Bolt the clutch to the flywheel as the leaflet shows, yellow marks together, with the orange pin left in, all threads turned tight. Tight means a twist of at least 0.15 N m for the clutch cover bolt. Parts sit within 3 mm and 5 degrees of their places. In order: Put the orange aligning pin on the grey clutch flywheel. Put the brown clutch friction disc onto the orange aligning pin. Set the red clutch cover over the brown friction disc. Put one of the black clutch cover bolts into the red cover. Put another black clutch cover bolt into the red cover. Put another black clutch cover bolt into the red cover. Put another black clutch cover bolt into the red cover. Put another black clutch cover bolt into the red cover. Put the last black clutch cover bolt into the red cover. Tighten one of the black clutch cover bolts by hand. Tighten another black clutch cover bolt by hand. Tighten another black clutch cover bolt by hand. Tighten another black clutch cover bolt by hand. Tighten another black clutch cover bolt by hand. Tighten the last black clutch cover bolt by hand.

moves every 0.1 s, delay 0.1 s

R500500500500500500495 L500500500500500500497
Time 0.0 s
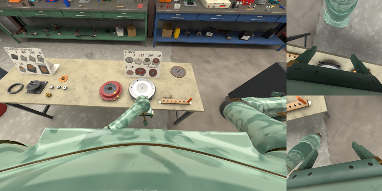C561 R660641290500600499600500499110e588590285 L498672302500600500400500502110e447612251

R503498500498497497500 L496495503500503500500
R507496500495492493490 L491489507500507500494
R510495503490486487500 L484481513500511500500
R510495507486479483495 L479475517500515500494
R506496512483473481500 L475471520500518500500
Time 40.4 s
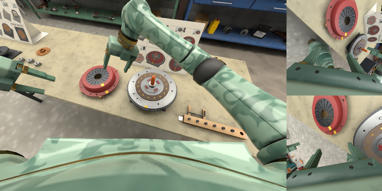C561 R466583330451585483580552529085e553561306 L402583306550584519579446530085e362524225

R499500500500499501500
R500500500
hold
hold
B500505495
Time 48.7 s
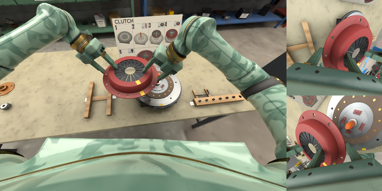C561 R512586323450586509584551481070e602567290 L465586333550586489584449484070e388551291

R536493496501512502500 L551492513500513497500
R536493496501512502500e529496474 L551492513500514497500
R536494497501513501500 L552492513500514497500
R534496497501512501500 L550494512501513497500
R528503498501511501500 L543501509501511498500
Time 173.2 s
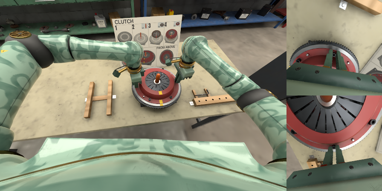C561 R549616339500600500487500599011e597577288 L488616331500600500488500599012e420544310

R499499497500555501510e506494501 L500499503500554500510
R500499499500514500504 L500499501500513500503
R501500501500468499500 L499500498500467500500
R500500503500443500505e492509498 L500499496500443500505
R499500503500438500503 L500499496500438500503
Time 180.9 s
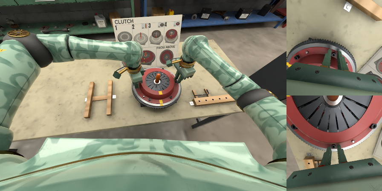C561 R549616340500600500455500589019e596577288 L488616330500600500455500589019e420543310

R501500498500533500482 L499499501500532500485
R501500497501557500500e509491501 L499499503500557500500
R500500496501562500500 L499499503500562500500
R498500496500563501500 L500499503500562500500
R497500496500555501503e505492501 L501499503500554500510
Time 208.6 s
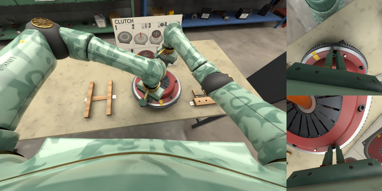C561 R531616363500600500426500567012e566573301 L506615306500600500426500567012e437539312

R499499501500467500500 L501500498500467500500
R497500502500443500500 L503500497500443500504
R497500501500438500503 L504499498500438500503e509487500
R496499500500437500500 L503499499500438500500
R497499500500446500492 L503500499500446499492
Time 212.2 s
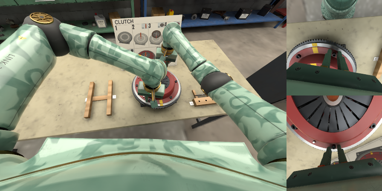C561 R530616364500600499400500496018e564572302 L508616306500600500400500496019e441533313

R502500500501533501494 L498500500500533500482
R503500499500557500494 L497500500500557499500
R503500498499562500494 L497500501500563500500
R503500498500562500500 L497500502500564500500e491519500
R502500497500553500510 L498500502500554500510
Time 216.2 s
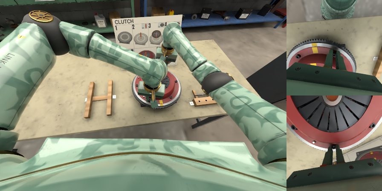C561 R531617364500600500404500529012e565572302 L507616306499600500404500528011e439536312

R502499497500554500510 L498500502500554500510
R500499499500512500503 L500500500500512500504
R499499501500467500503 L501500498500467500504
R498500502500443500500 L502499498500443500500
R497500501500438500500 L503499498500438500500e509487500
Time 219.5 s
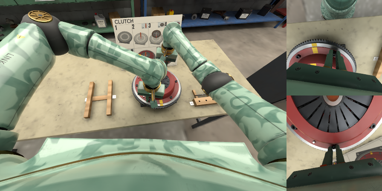C561 R530616364500600500404500528012e565572302 L507615306500600500404500528011e439536312

R503499497500554501510e501505497 L497500502500554500510
R501499499500513500503 L499499500500512500504
R499499501500467499508 L501499498500467500504
R497499501500443499500 L503500497500443500500
R497499501500438500503 L504500498500439500500
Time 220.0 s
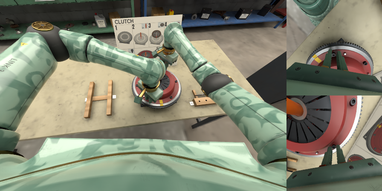C561 R531616364500600500419500558015e565572301 L506615306500600500419500558019e438538313

R496499501500438500500 L504499499500438500500e509487500
R497500500500446500495 L503499499500445500491
R499500499501488500500 L500499499500488500500
R502500499501533500494 L498500500500533500481
R503500499500557501494 L497500500500557500500
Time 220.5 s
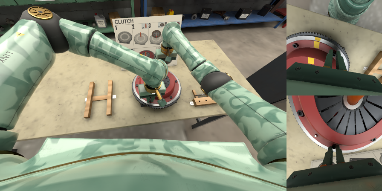C561 R530616364500600500400500496011e565572302 L507615306499600500400499497011e440535312

R503500498500562501495 L497500501500563500500
R503500497500562500500 L497500502500563500500
R502500497500553500510 L498500502500554500510
R500500499500512500504 L499500501500512500504
R499499501500467500500 L501500498500467500500e503495500
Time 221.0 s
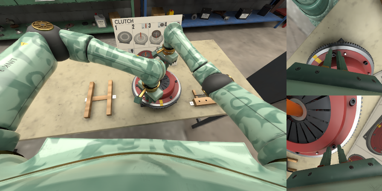C561 R531616363500600500440500580021e566573301 L506615306500600500440500580021e436541312

R498499502500443500504 L503499497500443500505
R497499501500439499503 L504499497500439500503
R496499500500438499500 L504499499500438500500
R496499500500446500491 L503499500500446499490
R499500500500487500500 L500499500500487499500
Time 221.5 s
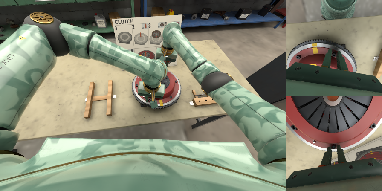C561 R530616364500600500400500496012e565572302 L507616306499600500400499496012e441533312

R502500499500533501494 L498499499500533500494
R503500499500557501494 L497499500500557500494e492517500
R503500498500562500494 L497499500500562500495
R503500497500562500500e500506498 L497499501500562500500
R502500497500554500510 L497499501500554500510
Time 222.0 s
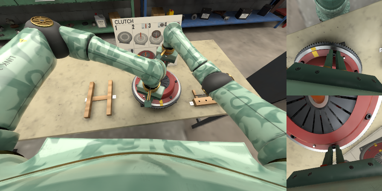C561 R531616364500600500413500549011e566572301 L507616306500600500413500550011e437539312

R501499499500513500504 L499499500500513500504
R499499501500467500500 L501500498500467500500
R498499502500443500504 L503500498500442500503
R496500501500438499503 L503500498500438500503e510486500
R496499500501438499500 L504499498500438500500
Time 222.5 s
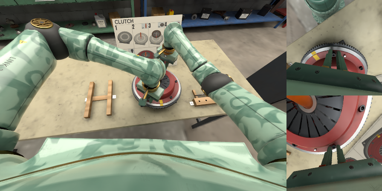C561 R531616364499600500413500549019e565572301 L506616306500600500413500549018e437538312

R497499499501446500492 L503499499500446500492
R500500500500487500500 L501500499500487500500
R502500500500533500494 L498499500500533500494
R503500500500557500494 L497499500499558500494e488518501
R503500499500563501495 L497499501500563500494
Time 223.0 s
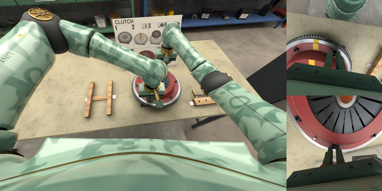C561 R530616364500600500401500517011e565572302 L507616306500600500402499517011e439537313

R503500498500563501500 L497499502500563500500
R503500498500555500510 L497499502500554500510
R501499499500514500504 L499499500500512500504
R499499501500468500500 L501499498500467500507
R497499501501443499500 L503500497500443500500
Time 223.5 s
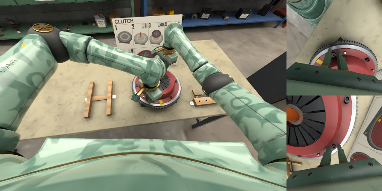C561 R531616363500600500439500579021e566573301 L506615306500600500439500579015e436541312

R497500501501438499503 L504500498500438500500
R496499500500437500500 L504500499500438500500e508487500
R497499500500446500494 L503499499500447499491
R499500500500488500500 L500499499500488499500
R502500499500533500488 L498499500500533500485
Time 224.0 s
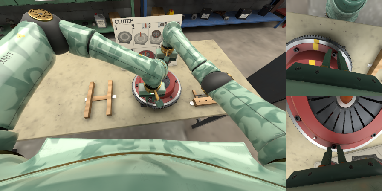C561 R530616364500600500401500484012e565572302 L508615306500600500401500485011e440534312

R503500499500557501500 L497499500500557501500
R503500498500562501500 L497499501500562500500
R503500497500563500500 L497499502500563500500
R502500497500554500510e499504497 L497499502500554500510
R501500499500513500504 L499499500501512500504e498506499
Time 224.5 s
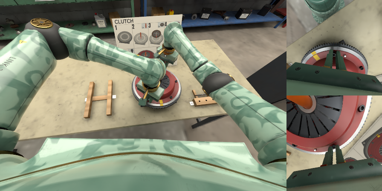C561 R531616363500600500434500575011e566573301 L506615306500600500434500575011e436541312

R499500501500467500509 L501500498500467500504
R497499501500443499500 L503500497500443500500
R497499501500437499500 L504500499500438500500
R496499500500438499500 L504499499500438500500
R497499500500446500490 L503499499500446500491
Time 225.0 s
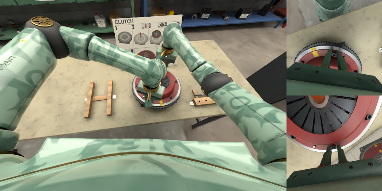C561 R530617364500600500404500528020e565572301 L507616306500600500404500529019e439537312

R499499500500487500500 L500499499500487500500
R502499500500533501489 L498499499500533500489
R503499499501557501500 L497499500500557500500
R503499499501562500500 L497499500500562500500e489519500
R503499498500563500500 L497499501500562500500
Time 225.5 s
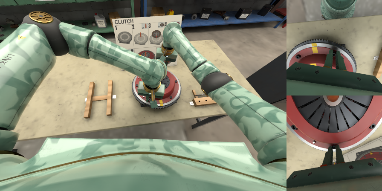C561 R530616364500600500404500528011e565572301 L507616306500600500404500529011e439536312

R503499497500554500510 L497499502500554500510
R501499499500512500504 L499499500500512500504
R499499501500467500500 L501499498500467500507
R497500502500443500505 L503500497500443500500
R497500501500442499500 L503500498500442500500
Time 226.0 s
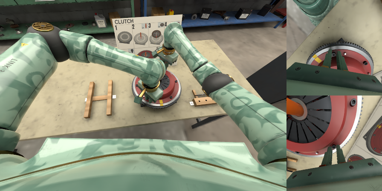C561 R531616363500600500426500567015e566573301 L506615306500600500426500567019e437540312

R498499500500463500500 L502499499500463500500
R499499499500486500500 L501499499499485500500
hold
hold
hold
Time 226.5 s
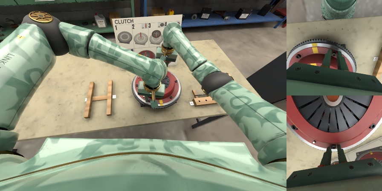C561 R530616364500600500402500518020e565572302 L507615306500600500401500517019e439535312

hold
R498499500500475500500 L501499500501476500500e502497500
R498499501500458500490 L502499500501459500491
R499499501500489500500 L500500499500489500500
R502500500501533500488 L498500499500533500488
R503499499501557500500 L497500500500557500500
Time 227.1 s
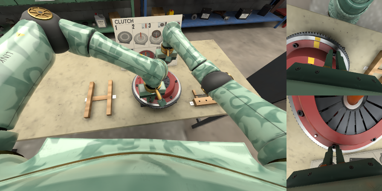C561 R530616364500600500401500489011e565571302 L507615306499600500401499489011e440534313

R504499499500562501500 L497500501500562500500
R503499498500562501500e500504497 L497500501500562500500
R502499498500554500510 L497500502500554500510
R500499499500512500504 L499500500500512500504
R499500501500467500500 L501500498500467500500
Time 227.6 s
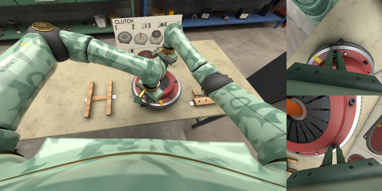C561 R531616364500600500440500580021e565573301 L506616307500600500440500580021e436541312

R498500501500443499505 L503499497500443500500e507488501
R497499501501438499504 L504499498500438500503
R496499501500437500500 L503499499500438500500
R497499500500446500492 L503499500500446499492
R499500499500488500500 L501500499500488499500
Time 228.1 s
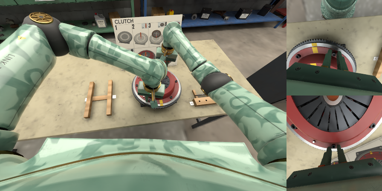C561 R530616364500600500400500506019e565572302 L507615306500600500400500506018e440535312

R502500499500533500494 L498500499500533500487
R503500499500557501494 L497500500500557501500
R503500498500562501495 L496500500500562501500e490517500
R503500497500562500500 L497500501500562500500e490519499
R502500497500554500510 L497500502500555500510
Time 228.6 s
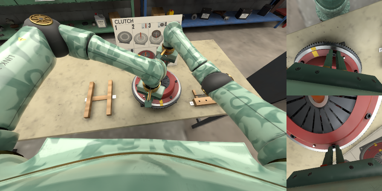C561 R531616364499600500419499559011e566572301 L506615306500600500419500559012e436540312

R500500499500512500504 L499500501500513500503
R499499501500467500500 L501500498500467500497
R498499502500443499500 L503499497500443500500
R497499501500438499500 L504499497500438500500
R496499500500438500500 L504499499500438500500e509487500
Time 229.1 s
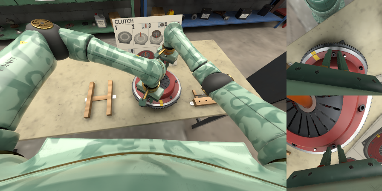C561 R531616364500600500408500539021e565572302 L507616306500600500408500539019e439536312

R496499500500446500500 L503499500500446500491
R499500500501488500495 L500500499500488500500
R502500499500533500485 L498499499500533500488
R503500499500557501500 L497499500500557500500
R503500498500562500500 L497500501500562500500
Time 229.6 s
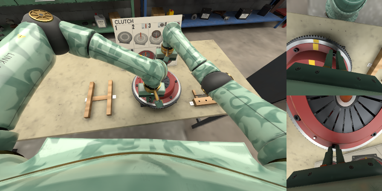C561 R530616364500600500402500517011e565572302 L507616306500600500402500518011e438537312

R503500497500563500500 L497500501500563500500
R501500495500555501510e500506497 L497500501500554501503
R498500496499513501504e498504499 L498500500500513501500
R497499499499467499500 L500499498500467500504
R497499502500443499505 L503499498500443499500e506489501
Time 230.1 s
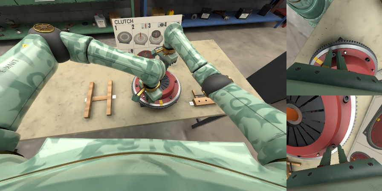C561 R532616364500600500433499574015e566573301 L506615307500600500433500574019e437540313

R497499501500440500500 L504500498500441500497
R498499499500454500500 L503500499500455500500
R498499498500470500497 L502499501500470500500
R499500498500485500500 L501499501500485500500
hold
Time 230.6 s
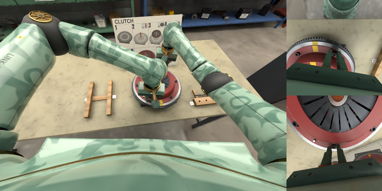C561 R530616364500600500400500506017e565572302 L507615306500600500400500507016e440535313

hold
hold
hold
hold
R500499499500501500484 L499500499500500499484
R500499499500502500500 L499500499500501499500
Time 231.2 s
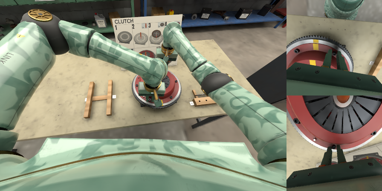C561 R530616363499600500400499502011e565572301 L507615306500600500400500502012e439535312

R500499499500505499500 L500499499500505500500
R500499499500508499500 L500500499500508500500
R500499499500506500500 L500500499500506500500
R500499500
hold
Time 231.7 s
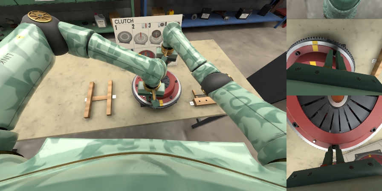C561 R530616363500600500401500510011e565572301 L507615306500600500401500510011e439535313

hold
R500499500500507500500 L500500499500507500500
R501499500501513500500 L499500499500513500500
R501499500501516500500 L499500499500516500500
R501499499500515500500 L499500499500515500500
R500499499500510500500 L499500500500510500500
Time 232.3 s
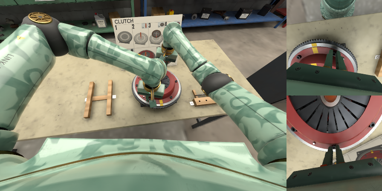C561 R530616363500600501403500524011e565573301 L507615306500600500403500524011e439536312

hold
hold
R500499499499501501510 L500500500500501500510
R500499499499501501508 L500500500500500500508
R500499499500500500500 L500499499500500500500
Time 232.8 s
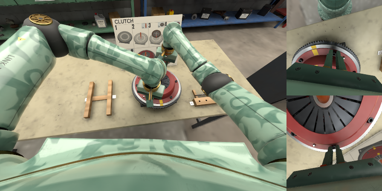C561 R530616363500600500405500532013e565572301 L507615306500600500405500533019e438537312

L500499499
R500498500 L500498499
R500491500 L500491500
R501481500 L499482500
R505474500 L496475499
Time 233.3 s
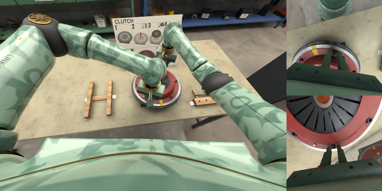C561 R530614363500600500405500532019e566572302 L507614306500600500405500533019e438536312

R510470499500500500503 L491471498500500500503
R519468497 L484469500e482479497
R528468495500500500510e532480502 L475468503500500500511e472480496
R539474489e548478497 L464474508e461485493
R547483483499500500508e553485490 L456482513499500501508e454490490
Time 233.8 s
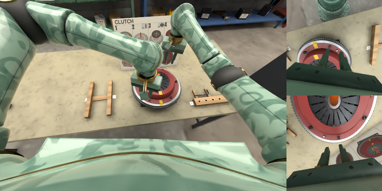C561 R540598363500600501405500532031e580563303 L498598307501600501406501533030e425524311

R550487481e553487485 L452486516e452494486
R551488480499500500509e550486481 L450487516500500501509
R551488480 L449487516
R551487480 L450488516500500501503
R551488480 L450489516
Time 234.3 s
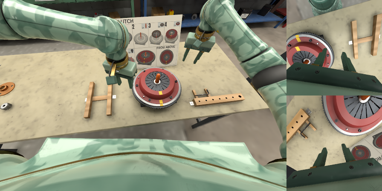C561 R566591353500600501405500532048e605557293 L473591316501600500406500533050e400522301

R551488481 L451488517
R548489481 L453489516
R542490483499500500503 L459490513
R534492487 L467492511
R523494491 L478495508
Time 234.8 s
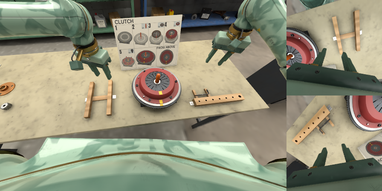C561 R588586345500600501405500532050e617553282 L452586323500600500406500533050e387522291

R512497495 L488498504
L496499501500500500500
R501500500
hold
hold
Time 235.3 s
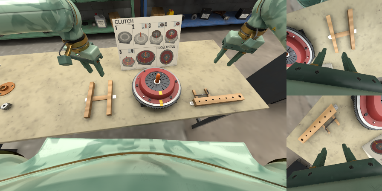C561 R595584343500600500405500532051e621552279 L446584325500600500406500533050e383522288

hold
hold
hold
hold
hold
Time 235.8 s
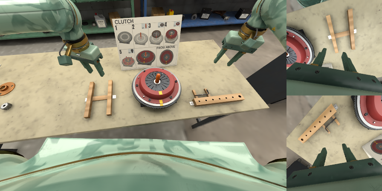C561 R595584343500600500405500532051e621552279 L446584325500600500406500533050e383522288

hold
hold
hold
hold
hold
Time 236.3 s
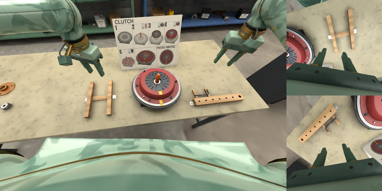C561 R595584343500600500405500532051e620552279 L446584325500600500406500533050e383522288

done
